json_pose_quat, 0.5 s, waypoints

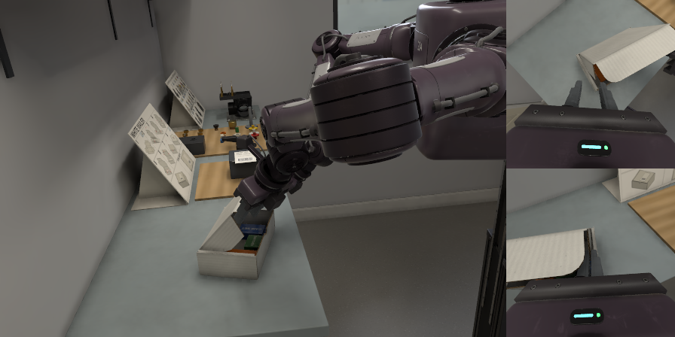R 504 -117 977, 79 -2 -61, -5 -100 -4, 2. L 481 117 1050, 51 -30 -81, -56 -83 -5, 33. Base. Camera 267 874 1476, 23 -90 -38, -97 -21 -8
{"right": {"position": [0.504, -0.117, 0.977], "rotation": [0.004, -0.897, 0.032, -0.441], "gripper": 0.002}, "left": {"position": [0.481, 0.117, 1.050], "rotation": [0.070, 0.907, -0.285, 0.301], "gripper": 0.033}, "base": [0.000, 0.000, 0.000]}

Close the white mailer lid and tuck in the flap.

{"right": {"rotation": [0.004, -0.897, 0.031, -0.440], "gripper": 0.000}, "left": {"position": [0.489, 0.091, 1.066], "rotation": [0.083, 0.860, -0.448, 0.231], "gripper": 0.041}}
